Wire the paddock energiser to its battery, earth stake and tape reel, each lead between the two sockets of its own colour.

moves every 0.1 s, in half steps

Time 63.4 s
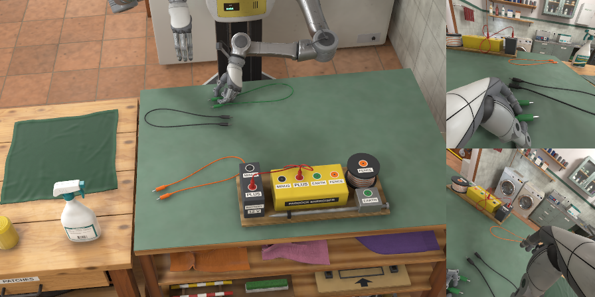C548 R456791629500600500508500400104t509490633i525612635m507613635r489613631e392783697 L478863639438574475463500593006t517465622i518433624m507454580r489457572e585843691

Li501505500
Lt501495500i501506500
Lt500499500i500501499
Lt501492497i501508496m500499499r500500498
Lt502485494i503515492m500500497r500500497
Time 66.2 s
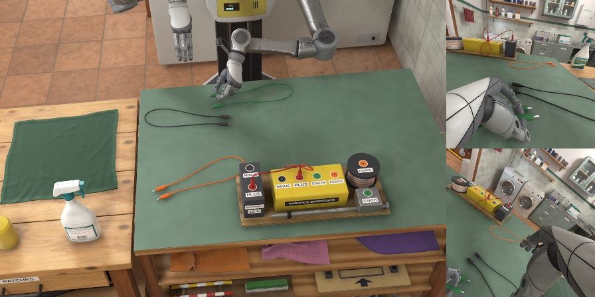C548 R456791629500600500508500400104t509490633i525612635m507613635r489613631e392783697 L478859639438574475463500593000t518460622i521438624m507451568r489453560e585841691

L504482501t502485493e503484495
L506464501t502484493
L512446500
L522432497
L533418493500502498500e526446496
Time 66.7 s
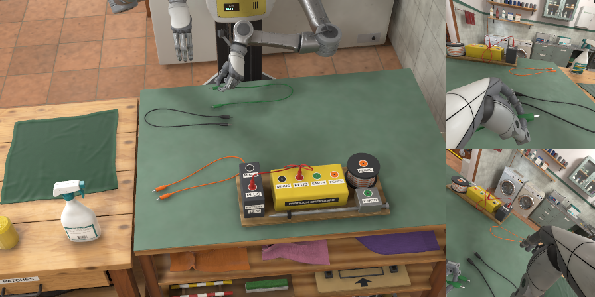C548 R456791629500600500508500400104t509490633i525612635m507613635r489613631e393783697 L481847639438574475463500593000t518460622i521438624m507451568r489453560e587834689

L543408490497504496500e532430497
L551402486494508489500t503483493i502517491
L554400486489514479500t503485494i501516492
L558402485486520474500i503515492
L562406485484522472500t503484493e551420519
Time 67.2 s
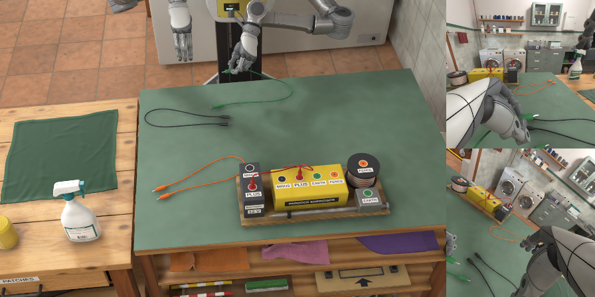C548 R456791629500600500508500400104t509490633i525612635m507613635r489613631e392783697 L494823635447581475475513596000t518460622i519438624m507451568r489453560e597815690

L566416484484522472500e552426525
L568426484484520472500e549436527
L572438481484520472500t503483492i504517491e551450531
L574446481483522470500t503483493i503516492
L576458480483522470500t503481492i504518490
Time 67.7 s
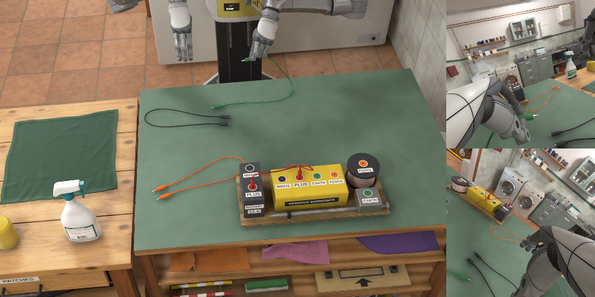C548 R456791629500600500508500400104t509490633i525612635m507613635r489613631e392783697 L513807629464589471500530595000t518460622i519438624m507451568r489453560e610798698

L576464480482522472500t503478490i504521488
L576470480482520472500t504475487i505524485
L576474480484520472500t504472485i506526482
L574480481484520472500t505469483i506528480e540484535
L576484480483522470500t505467481i506529478e540484536
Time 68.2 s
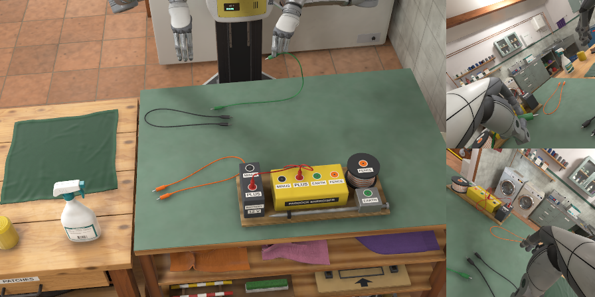C548 R456791629500600500508500400104t509490633i525612635m507613635r489613631e392783697 L533800623481591463526541587000t518460622i519439623m507451568r489453560e622793707

L576486482483522470500t505468481i507529479e536486535
L576488482484522472500t505468481e533492533
L576492482484520472500t505468481e533498533
L576496480483520470500t505468482e529496532
L578498480483522470500t505468481e527496530
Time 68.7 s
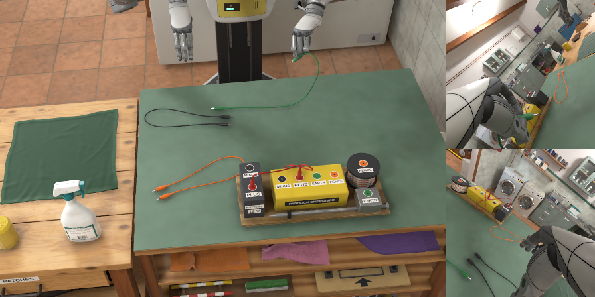C548 R456791629500600500508500400104t509490633i525612635m507613635r489613631e392783697 L551799618495588453550543575000t518460622i519439623m507451568r489453560e631790716

L578500480483522470500t505468481e527496532
L580500482484522472500t505468481
L580500482484520472500t505468481
L584500479483520470500t505468481
L588502479483522470500t505468481
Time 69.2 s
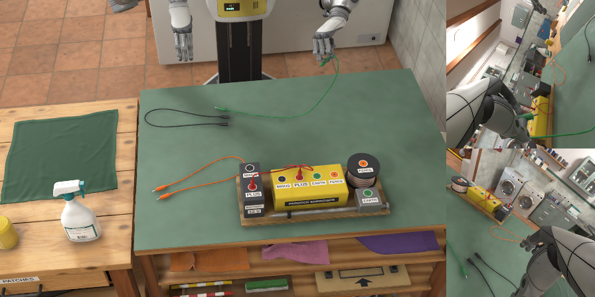C548 R456791629500600500508500400104t509490633i525612635m507613635r489613631e392783697 L575799611507579439576535555000t518460622i519439623m507451568r489453560e638789725

L590502478483522470500t505468481
L593500476481520470500t505468481
L599498475483520470500t505468481
L605500474484520472500t505468481
L605502474486520474500t505468481
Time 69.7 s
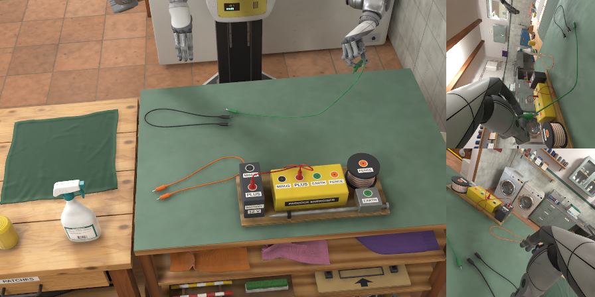C548 R456791629500600500508500400104t509490633i525612635m507613635r489613631e392783697 L601799604513567427591521535000t518460622i519439623m507451568r489453560e641790729

L605502472486518476500t505468481e493516483
L607500470491510483500t505468481e486514474
L607496470t505468481e479512465
L603498472t505468481e471510456
L599498473500500498500t505468481e460504447
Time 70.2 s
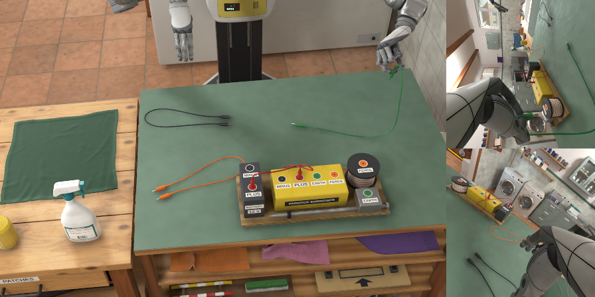C548 R457791629500600500508500400104t509490633i525612635m507613635r489613631e392783697 L628799595513562422595514528000t518460622i519439623m507451568r489453560e638794724

L588498477t505468481e451496443
L572498481t505468481
L541496490t505468481
L512496498t505468481
Lt505470483i507527481
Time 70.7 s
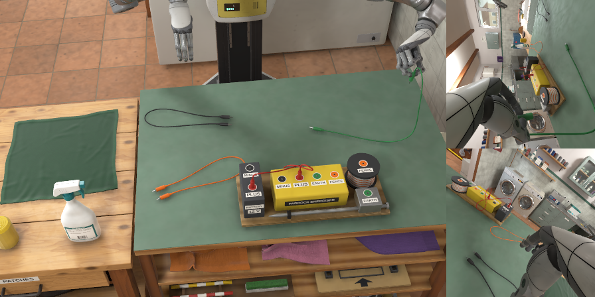C548 R456791629500600500508500400104t509490633i525612635m507613635r489613631e392783697 L641799591513562422595514528000t518460622i519439623m507451568r489453560e629792714

Lt504474487i505523486m500499499r499499499
Lt503480490i504518490m500499498r499499498
Lt503484493i503514493
L494498503t503484493
Lt503484493m500501501r500500501
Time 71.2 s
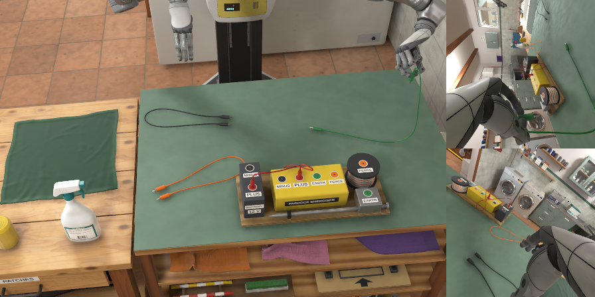C548 R457791629500600500508500400104t509490633i525612635m507613635r489613631e392783697 L641799591514562422595514528000t518460622i521438624m507450566r488453559e629792714

hold
hold
L497498505
B502500499
B508501496
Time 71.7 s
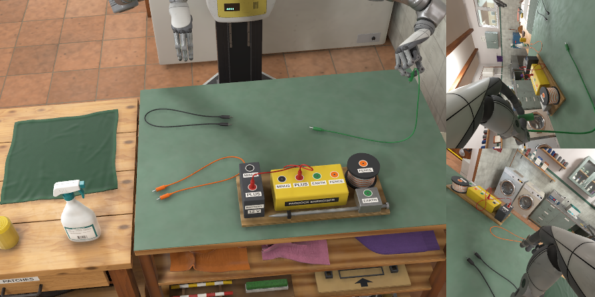C548 R456790629500600500508500400104t509490633i525612635m507613635r489613631e392783697 L640799591514561422595514528000t518460623i521439624m507451567r488453560e630792714

B517501491
B527502485
B535502481
B542503477
B547503474
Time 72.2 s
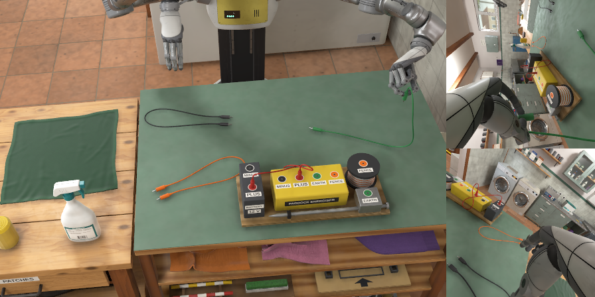C548 R448791616500600500501500400104t509490633i525612635m507613635r489613631e389783689 L629800566509562422597514522000t518460623i521439624m507451567r488453560e626792692

B551503472
B552503472
L497496505 B551503472
B549503473
Lt505484492r500501500 B545503475
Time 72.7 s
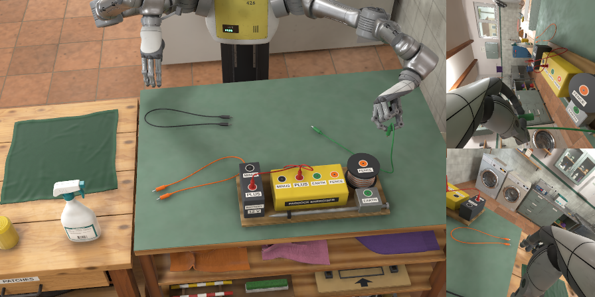C548 R434791598500600500492500400104t509490633i525612635m507613635r489613631e381783675 L610800532502562421598514513000t518460623i521439624m507451567r488453560e619792655

Lt505484492 B539503479
Lt505484492 B532502483
Lt505484493 B524502487
Lt505484493 B515501492
Lt505484493
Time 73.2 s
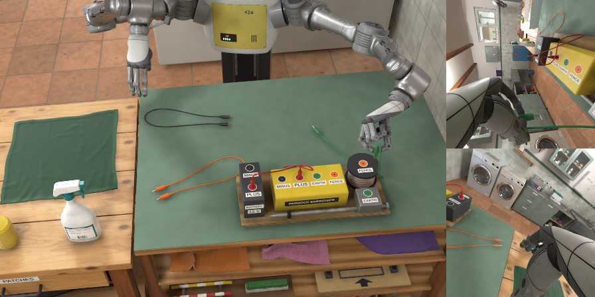C548 R425791586500600501486501401104t509490633i525612635m507613635r489613631e377783667 L596800510497562421599514507000t518460622i521439624m507451567r488453560e613792634

Lt505484493
Lt505484492
Lt506484492
Lt506484492
Lt506484493
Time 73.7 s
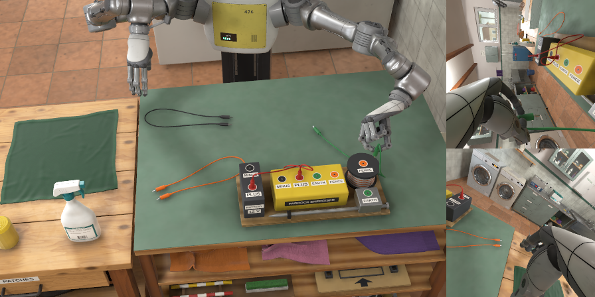C548 R425790587500600500486500401104t509490633i525612635m507613635r489613631e377783667 L597799511497562421599514507000t518460622i521439624m507451567r488453560e612792634

Lt506484493
Lt506484493
Lt506484493
Lt506484493
Lt506484492
Lt507483492 E512498
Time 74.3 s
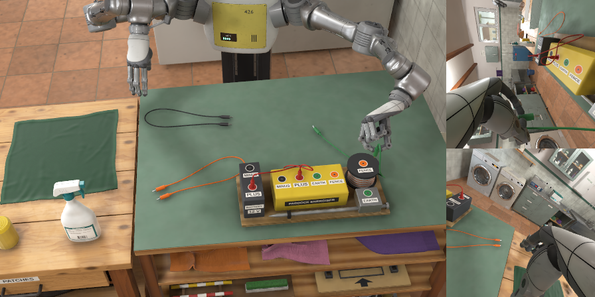C548 R425791587500600500486500401104t509490633i525612635m507613635r489613631e377783667 L597799511497562421599514507000t518460622i521439624m507451567r488453560e612792634

Lt507483492 E538495
Lt507484493 E572490
Lt507484493 E604486
Lt507483492 E623484
Lt507483492 E625483
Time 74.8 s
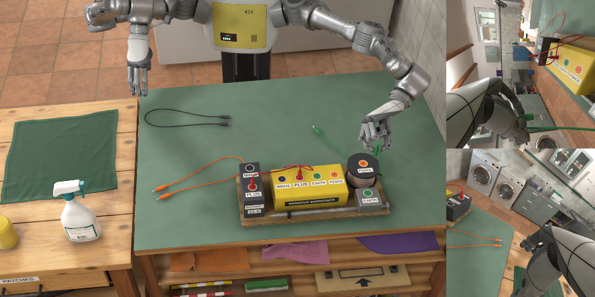C548 R425791587500600500486500401104t509490633i525612635m507613635r489613631e377783667 L597799511497562421599514507000t518460622i521439624m507451567r488453560e612792634

Lt507483492 E609486
Lt508483492 E577490
Lt508483492
Lt508483492
Lt508483492
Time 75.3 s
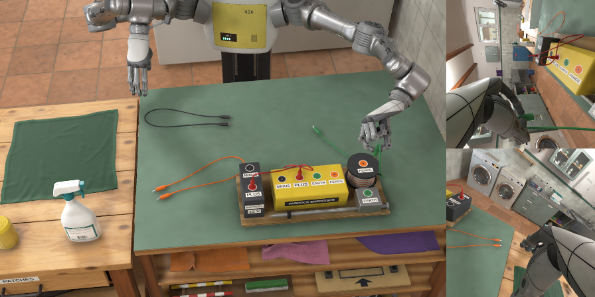C548 R425790587500600500486500401104t509490633i525612635m507613635r489613631e377783667 L597799511497562421599514507000t518460622i521438624m507451567r488453560e612792634

Lt508483492
Lt508483492
Lt508483492
Lt508483492
L498514504t508483492
L500538504t508483492
L503564503t508483492
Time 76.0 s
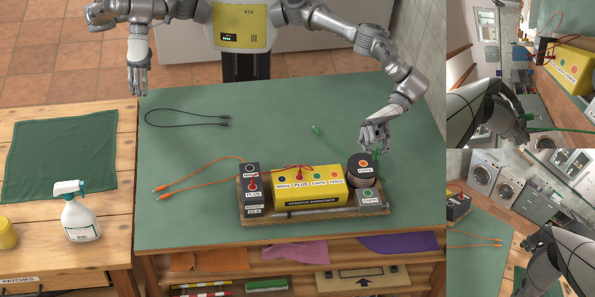C548 R425791587500600500486500401104t509490633i525612635m507613635r489613631e377783667 L597805511498562421599513507000t518460622i521438624m507451567r488453560e614794634

L505578504t508483492
L503588503t508483492
L501588503498500499500t508483492e514544502
L501582503t508483492
L502572505t508483492
